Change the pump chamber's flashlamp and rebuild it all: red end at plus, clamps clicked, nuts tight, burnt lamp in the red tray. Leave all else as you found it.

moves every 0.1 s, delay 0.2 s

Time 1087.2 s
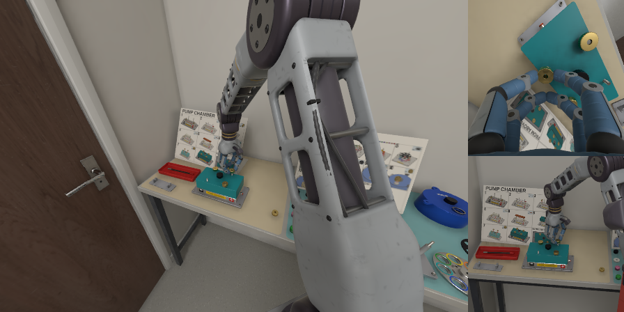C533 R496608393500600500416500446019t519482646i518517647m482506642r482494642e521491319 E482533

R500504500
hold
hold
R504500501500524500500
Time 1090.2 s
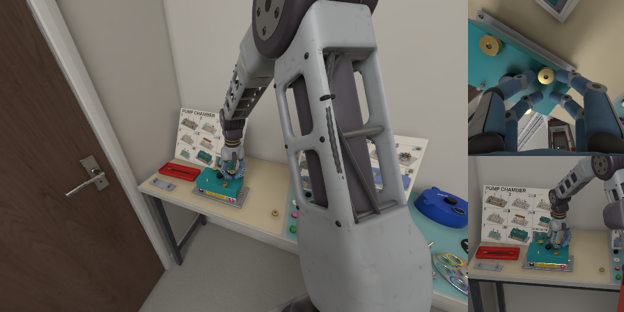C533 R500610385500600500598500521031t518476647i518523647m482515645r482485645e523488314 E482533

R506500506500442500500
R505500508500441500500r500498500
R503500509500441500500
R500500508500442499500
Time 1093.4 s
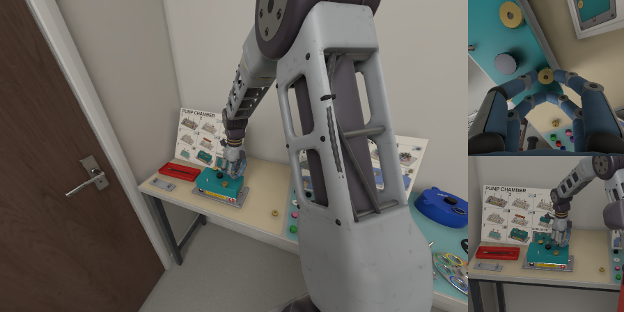C533 R502610385500600500582500558020t518482647i518518647m482507643r482493643e523488315 E482533

R499500500500510500500t500500499i500501500m500500499r500499500
R500500500t500500499m500501500
Rt500500499i500501500r500498500
Rt500499500i500501500m500502500
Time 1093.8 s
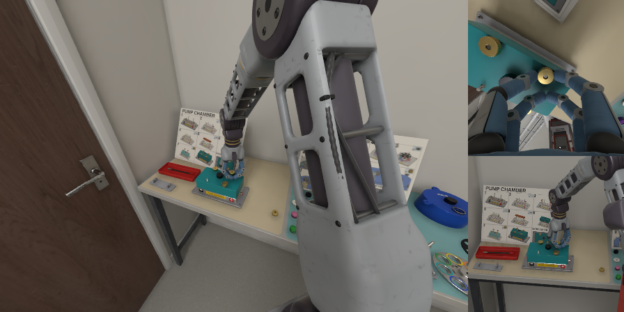C533 R500610385500600500599500515022t518481647i518519647m482507643r482492644e523488315 E482533

Rt500496500i500504500m500505500r500496500
Rt500495500m500511502r500490502
R502500501500485500500t500497500i500502499m500512502r500489502
R505500502500462500500t501500500m500509502r500491502
R507500504500447500500m500506502r500494502
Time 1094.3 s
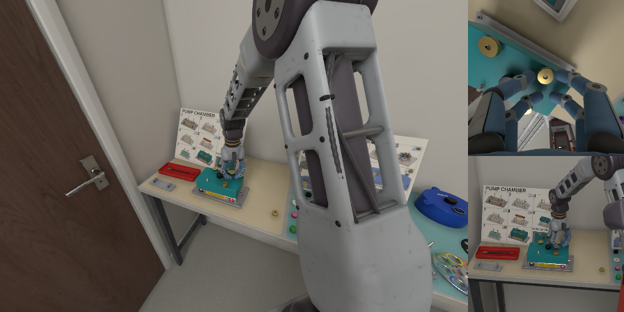C533 R500610385500600500598500518031t518476647i518523647m482515644r482485644e523488314 E482533

R507500505500442500500t500501500
R506500507500441500500
R504500508500442500500r500499500
R502500508500442500500
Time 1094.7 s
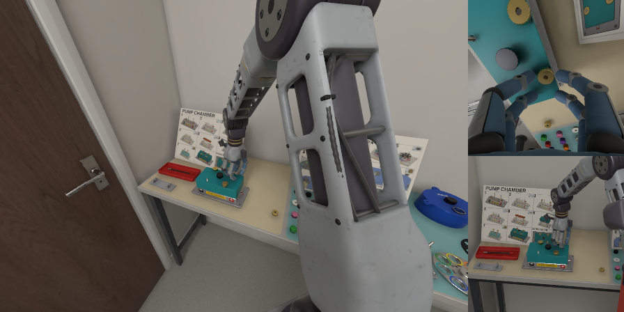C533 R503610386500600500557500582030t518477647i518523646m482522646r482478647e524488315 E482533

R500500508500441500500
R498500509500441499500
R497500508500442499500
R495500507500442500500
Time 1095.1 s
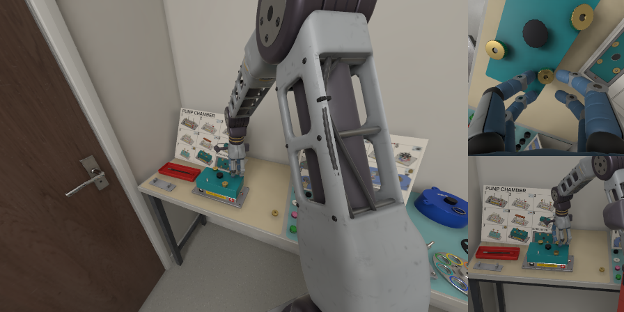C533 R503610390500600500473500596030t518477647i518523646m482522647r482477647e524489317 E482533

R493500506500442500500
R492501504500442500500t500504500i500497500m500496500r500504500
R491500503500441500500t500505500i500496500m500495500r500505500
R491500501500441500500t500505500i500496500m500495500r500505500
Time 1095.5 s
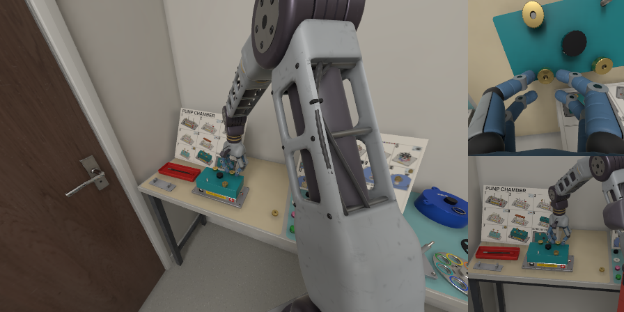C533 R501610393500600500409500542030t518477647i518523646m482522647r482477647e523491319 E482533

R492500498500442499500t500502500i500496500m500496500r500504500
R494500498500458500500t500504499i500496499m500495499r500505499
R497500499500482500500t500510496i500486495m500487495r500513495
R502500501500512500500t500516493i500478490m500480490r500520490
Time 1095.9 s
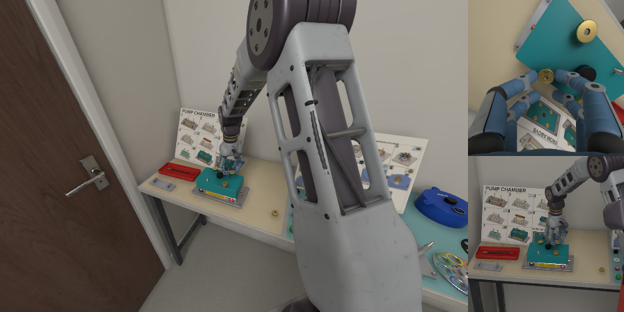C533 R497610393500600500409500459023t518481647i518519647m482517647r482483647e521492320 E482533

R506500501500539500500t500516493i500476490m500481491r500519491
R508499501500553500500t500518493i500476490m500487494r500513494
R509499500500557500500
R509499498500558500500
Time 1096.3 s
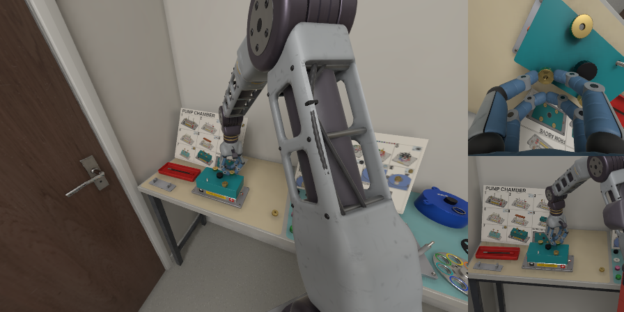C533 R498610393500600500401500488019t518483646i518518646m482505642r482494642e521492320 E482533

R508499496500558500500t500516493i500477490m500489495r500511495
R506500495500557501500t501514495i500480492m500492497r500508497
R505500493500557501500t501512495i500482493m500494497r500506497
R504499492500558500500t500511496i500484494m500495498r500505498
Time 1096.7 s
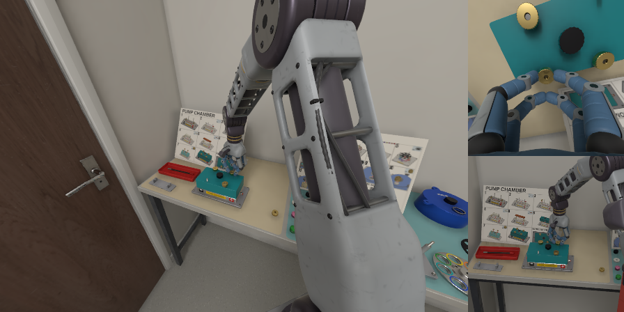C533 R502610392500600500426500567019t518483646i518518646m482505642r482494642e523491319 E482533

R502500492500558500500t500510496i500486495m500497499r500503499
R500500491500557500500t500509496i500487495m500498499r500502499
R498500491500557500500t500509497i500488496m500499500r500501500
R496500492500558500500t500508497i500489496
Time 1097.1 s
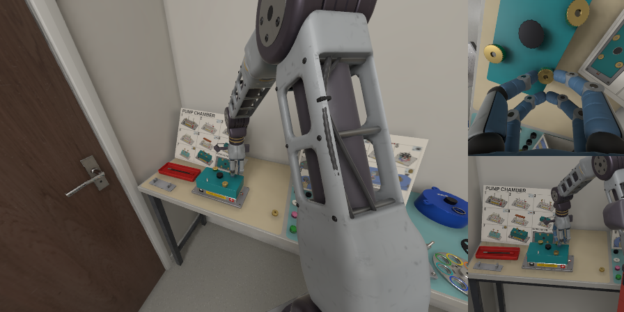C533 R503610389500600500492500600020t518482647i518518646m482506643r482494643e524489317 E482533

R495500493500558500500t500509497i500487496m500498499r500502499
R494500495500558500500
R493500496500557501500t500508497i500488496m500498499r500502499
R494500497500544501500t500504499i500495499m500499500r500501500
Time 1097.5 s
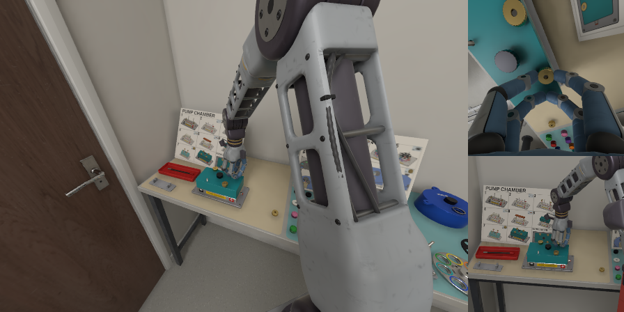C533 R502610385500600500578500563020t518482646i518518646m482507643r482493643e524488315 E482533

R496499499500523500500t500501500i500501500m500500501r500500501
Rt500499500m500501500r500499500
R500500500500501500500i500501500m500501500r500499500
Rt500499500m500502500r500498500
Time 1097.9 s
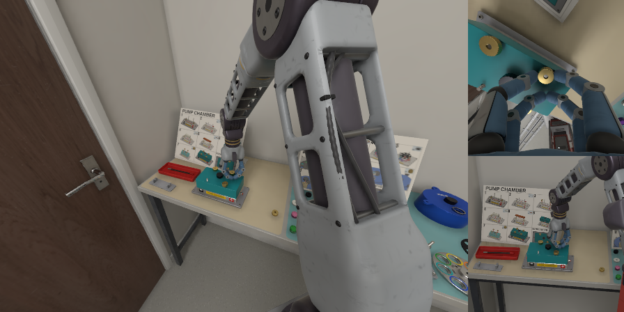C533 R500610384500600500599500515023t518481647i518520647m482507644r482492644e523488314 E482533

Rt500499500i500501500m500502500r500498500
Rt500495499i500504499m500506500r500494500
R500500500500499500500i500505500m500511502r500489502
R503500501500481500500t500497500i500503500m500511502r500489502
R506500503500457500500t500501500i500501500m500509502r500492502
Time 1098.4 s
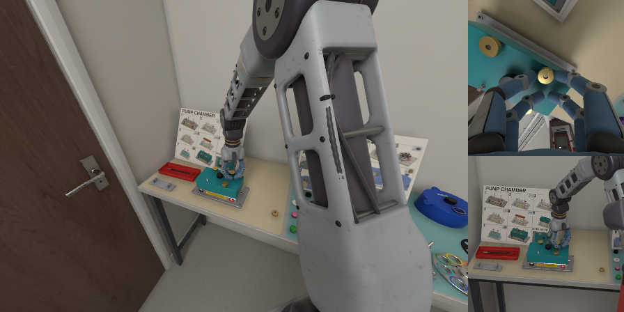C533 R500610384500600500599500515029t518478646i518522646m482511644r482488644e523488314 E482533

R507500504500445500500i500499500r500495501
R507500506500442500500m500503501
R506500507500442500500
R504500508500442499500
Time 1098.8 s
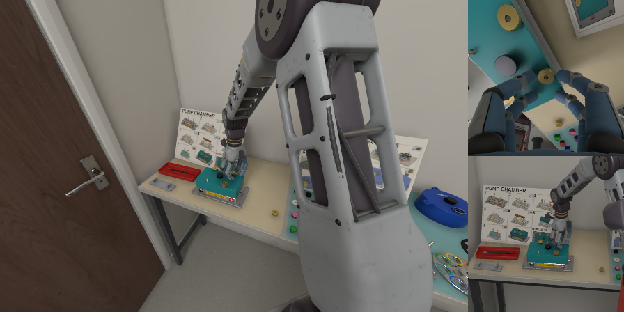C533 R502610385500600500578500563031t518477646i518524646m482521646r482479646e524488315 E482533

R501500508501441499500
R499501509500441500500
R498500509500442500500
R497500508500442500500
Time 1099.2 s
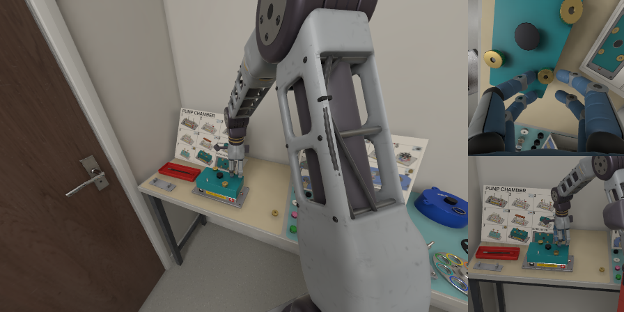C533 R503610389500600500502500600030t518477646i518523646m482522647r482478646e524489317 E482533

R494499506500442500500
R493501506500441499500i500499500m500499500
R492500504500441499500t501504500i500496500m500496500r500503500
R491500502500442500500i500495500m500495500r500504500
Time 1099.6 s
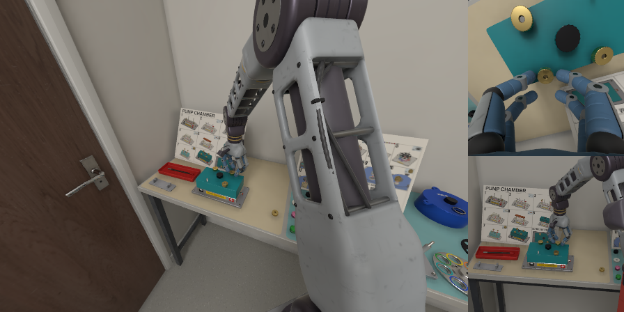C533 R502610392500600500425500566030t518477646i518523646m482522647r482478646e523491319 E482533

R491500500500442500500t500504500i500495500m500495500
R492500499500443500500t500499500i500496500r500504500
R494500498500462500500t500502499i500496499m500497499
R498500499500488500500t500509497i500487495m500488495r500511496
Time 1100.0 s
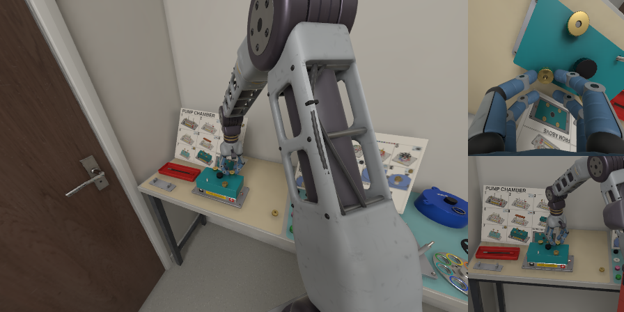C533 R498610393500600500404500473023t519481646i518519647m482517647r482481646e521492320 E482533

R503500501500518500500t500516494i500479491m500480491r500519492
R507500502500543500500t500517493i500477489m500480490r500519490
R509500501500555500500t500517493i500475489m500486494r500514494
R509500499500557500500m500489495
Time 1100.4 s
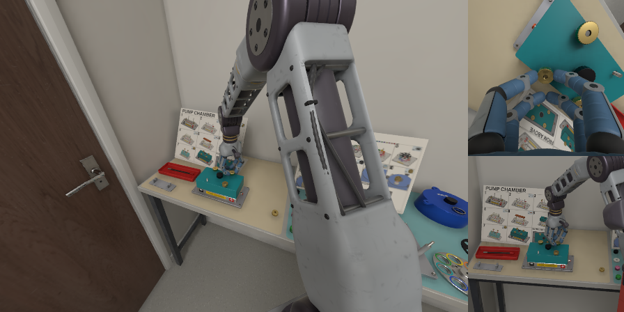C533 R497610393500600500407500463020t518482646i518518646m482507642r482491643e521492320 E482533

R508499497500557500500
R508499496500558501500
R507500494500558501500
R505500493500557500500
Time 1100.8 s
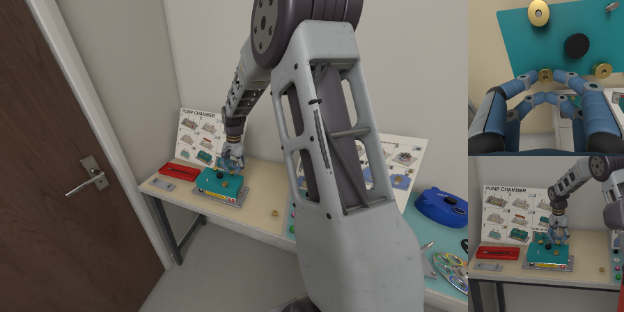C533 R501610393500600500415500553019t518482646i518517646m482505642r482494642e523491320 E482533

R503500492500557500500
R501499491500557500500
R499499491500558501500
R498500491500558501500
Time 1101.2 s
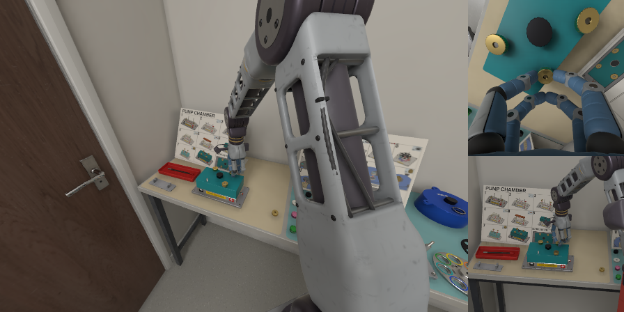C533 R503610390500600500486500599019t518482646i518517646m482505642r482494642e524490318 E482533

R496500492500558500500
R494499493500557500500
R493499495500557500500
R492500496500556501500t500514494i500479491m500490495r500510495
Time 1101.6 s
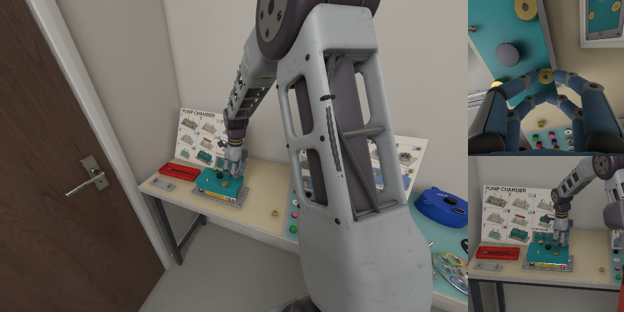C533 R502610386500600500566500575019t518483646i518518646m482505642r482494642e524488316 E482533

R494500498500540500500t500506498i500491497m500496498r500504498
R497499500500519500500t500499500i500500501m500501500r500500501
R499500500500506500500i500501500r500499500
R500500500t500499500
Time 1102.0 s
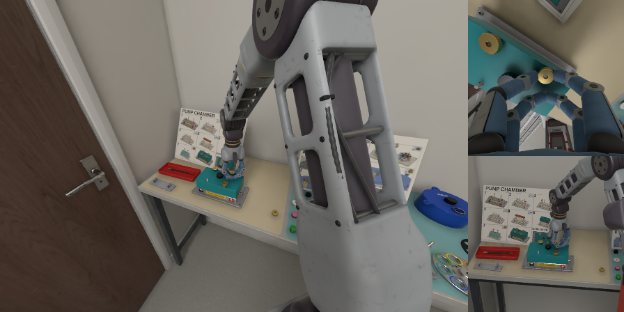C533 R500610384500600500598500520020t518482646i518518646m482505642r482493642e523488315 E482533

Ri500500499m500500499r500499499
Rt500498500i500502500m500502500r500498500
Rt500496499i500504499m500503500r500497500
R501500500500494500500
R504500502500473500500t500498500i500501500m500508502r500492502
R507500503500453500500t500500501m500511504r500491503
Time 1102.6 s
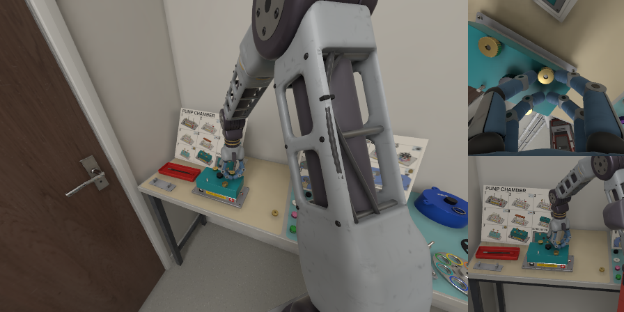C533 R500610384500600500599500515027t518479646i518521646m482508642r482490643e523488315 E482533

R507500505500443500500i500500501m500511504r500491503
R506500506500441500500m500508502r500494502
R505500507500442500500r500496501
R503500508500442500500m500503501
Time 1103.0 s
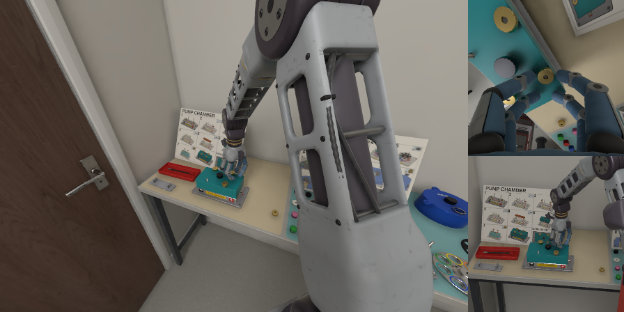C533 R502610386500600500573500568030t518477646i518523646m482518645r482482645e524488315 E482533

R501500509500441500500
R499500509500441499500r500499500
R497500508500441499500
R495500507500441500500t500501500i500497500m500497500r500501500
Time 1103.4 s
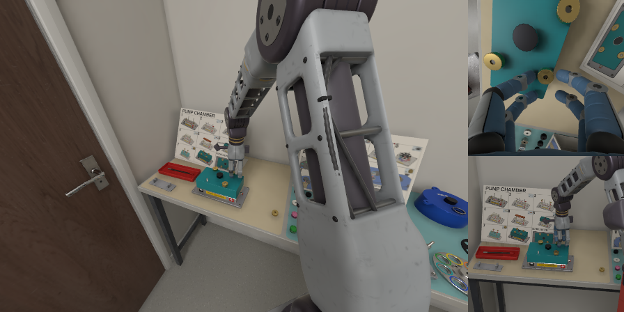C533 R503610389500600500495500600030t518477646i518523647m482523647r482478646e524489317 E482533

R494500507500442500500t500504500i500494500m500494500r500504500
R493500505500442500500
R492500503500441500500t500504501i500495500m500495500r500504501
R492500502500447500500t500501500i500497499m500498499r500501500
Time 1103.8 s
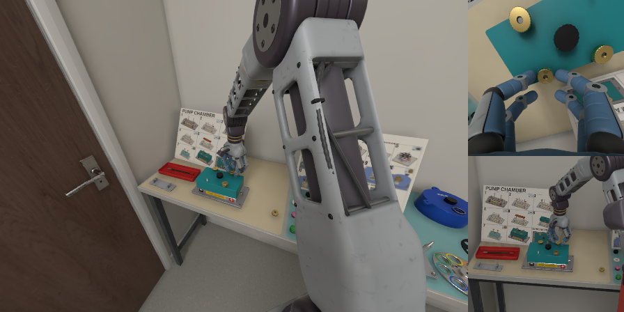C533 R502610392500600500427500568028t518478646i518522647m482522647r482478646e523491319 E482533

R495500501500469500500t500507497i500488495m500489495r500510496
R500500500500496500500t500514494i500479491m500481492r500518492
R505500499500526500500t500517493i500476489m500479490r500521490
R508500498500548500500t500511495i500483493m500493497r500507497
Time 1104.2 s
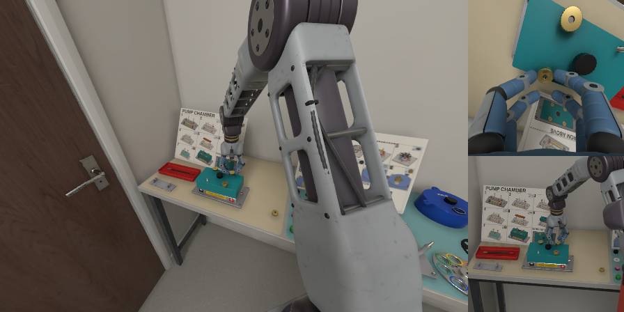C533 R498610394500600500400500493022t518480647i518518647m482514645r482484646e522492320 E482533

R508499497500557500500t500512495i500481492m500494498r500506498
R508499495500558500500t501513495i500478491m500492497r500508497
R506499493500557500500t501515494i500476489m500490495r500511495
R505499492500557500500
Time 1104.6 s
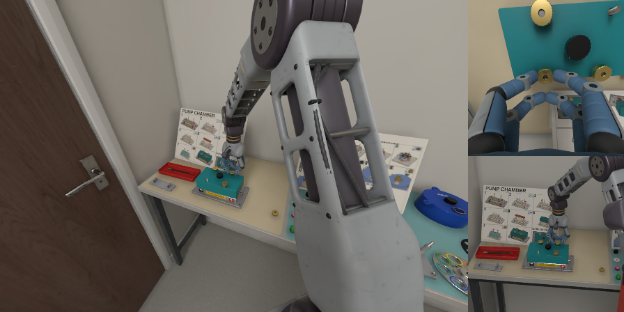C533 R501610393500600500413500550020t518482646i518517646m482505642r482493642e523491320 E482533

R503500491500558500500
R501499491500558501500
R499499491500557501500
R497499491500557500500
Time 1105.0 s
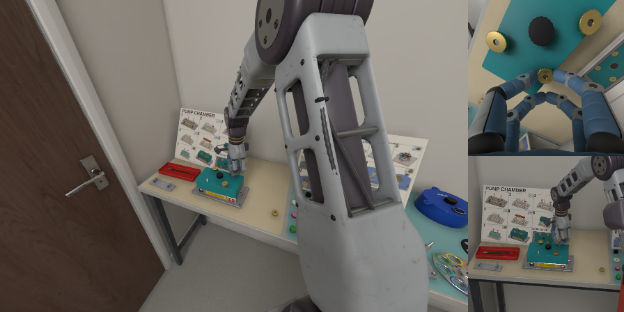C533 R503611390500600500481500598019t519482646i518517646m482504642r482493642e524490318 E482533

R495499492500558500500
R493499494500558501500
R492499495500557501500
R492499497500552500500t500511496i500483494m500493497r500507497
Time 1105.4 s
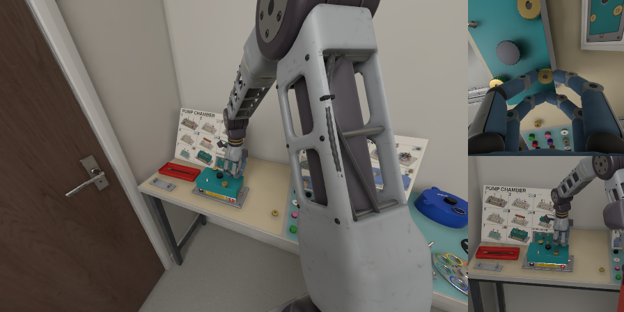C533 R503611386500600500563500578019t519482646i518517646m482504642r482493642e524488315 E482533

R494499499500534500500t500503499i500495498m500498499r500502499
R497499500500514500500t500499500i500501500m500501500r500499500
hold
Rt500499500m500501500r500499500
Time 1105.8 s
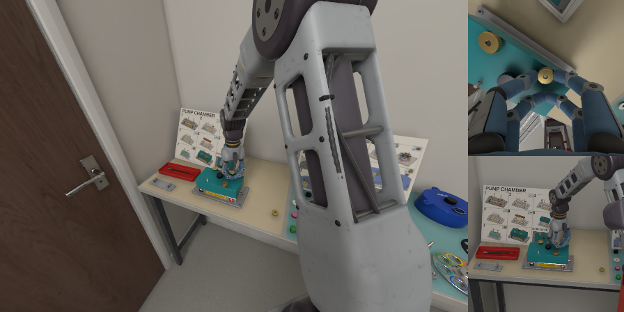C533 R500611384500600500598500518020t518482646i518518647m482505642r482493642e523488315 E482533

Rt500499500i500500499
Rt500497500i500502500m500503500r500497500
Rt500497500i500503500
R501500500500492500500t500498500i500502500
R505500502500469500500m500508502r500493502
R507500504500450500500m500511503r500491503
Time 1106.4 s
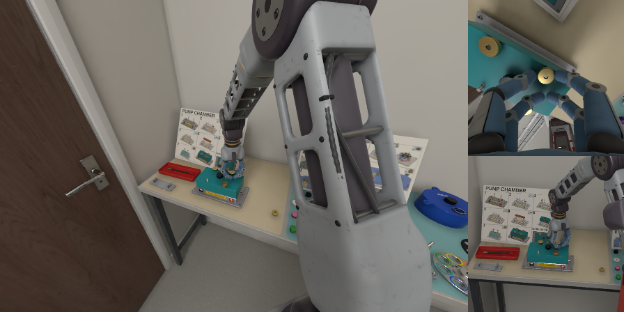C533 R500610385500600500599500515027t518478646i518521647m482508642r482489643e523488315 E482533

R507500505500443500500m500511503r500491503
R506500506500442500500m500508502r500494502
R505501507500441500500r500496501
R503501508500441500500m500503501
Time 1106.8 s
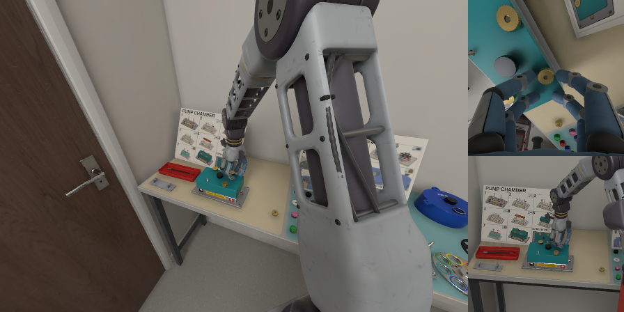C533 R502610386500600500571500571029t518477646i518522647m482518645r482481645e524488315 E482533

R501500509500442500500
R499500509500442500500
R497500508500442500500
R495500507500442499500
